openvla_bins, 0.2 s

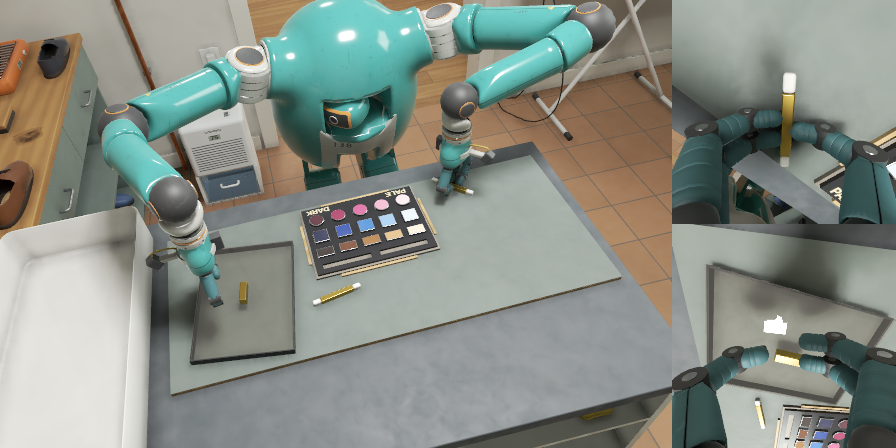R -226 120 994, 10 67 74, -37 -66 65, 27, tips 0 -23 129, 12 21 130, -12 22 130. L 263 -83 1212, 10 66 74, -55 66 -51, 7, tips 0 15 129, 12 -9 130, -12 -9 130. Base. Camera 877, -10 -67 -74

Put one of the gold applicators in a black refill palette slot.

128 128 128 128 128 128 55 128 128 128 128 128 128 128 128 128 125 122 119 128 126 125 0 128 128 128 128 128 128 128 128 128 128 128 128
